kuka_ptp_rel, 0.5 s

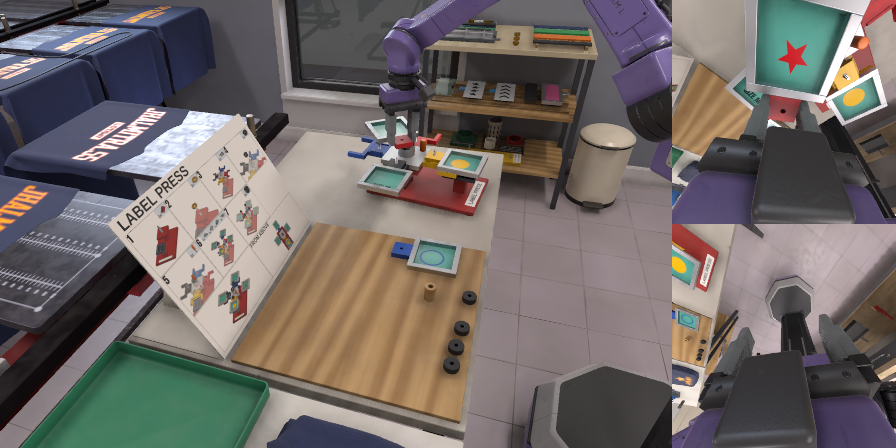R joints 128 20 89 101 89 115 -136, 358 11 389, 0 0 -100, 0 -100 0, 94. L joints 137 6 -34 90 40 -62 -33, 495 479 184, 0 0 -100, -10 -99 0, 39. Torso joints 767. Base. Camera -416 963 693, 76 -27 -59, -35 -93 -4

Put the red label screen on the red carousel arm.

R: PTP_REL {A1 0.01, A2 -0.01, A3 0.03, A4 0.05, A5 0.01, A6 -0.01, A7 0.08}
L: PTP_REL {A1 -11.78, A2 -1.46, A3 12.48, A4 -20.61, A5 -4.54, A6 -7.03, A7 -8.90}
L: GRIP(29.3)
